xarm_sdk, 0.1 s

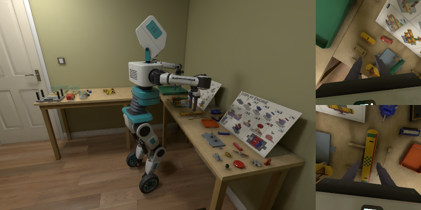R 390 -255 61, 0 0 -100, -22 -98 0, 64. L 504 133 126, -1 0 -100, 45 -90 0, 50. Base. Camera -490 -1144 563, 47 81 -36, 87 -50 2
right.set_servo_cartesian([389.8, -254.7, 60.5, -179.9, 0.0, -12.8])
right.set_gripper_position(423)
left.set_servo_cartesian([504.0, 132.6, 126.1, -180.0, 0.5, 26.4])
left.set_gripper_position(331)
base.move(0.0, 0.0, 0.0)

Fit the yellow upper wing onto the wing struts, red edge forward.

right.set_servo_cartesian([389.8, -255.0, 60.4, -179.9, 0.0, -12.8])
left.set_servo_cartesian([533.2, 148.0, 105.1, -180.1, 0.1, 43.4])
